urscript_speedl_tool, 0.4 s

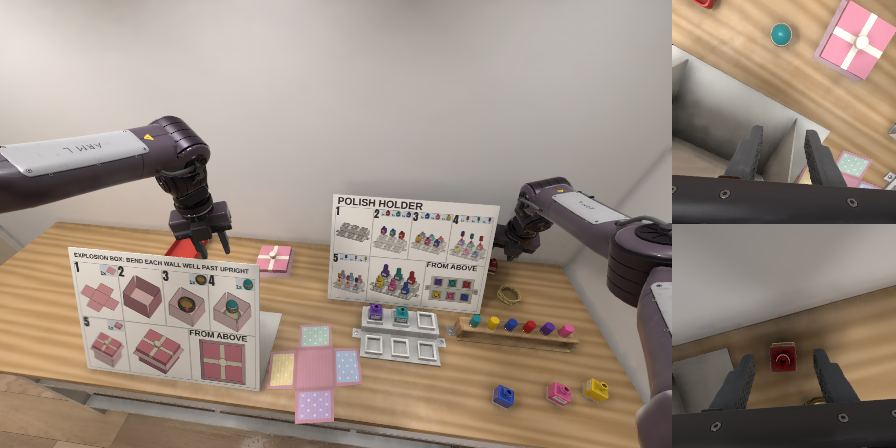R 485 625 544, 8 97 25, 96 0 -29, 56. L -284 484 433, 0 100 0, 95 0 31, 40. Base. Camera 698, 0 68 74, 100 0 0

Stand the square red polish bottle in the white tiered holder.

speedl(in_tool([-0.006, -0.003, 0.010, -0.01, 0.00, 0.03]), a=5) # right
rq_move(125) # right
speedl(in_tool([0.000, 0.000, 0.000, 0.00, 0.00, 0.00]), a=5) # left
rq_move(162) # left
set_base([0.000, 0.000, 0.000])
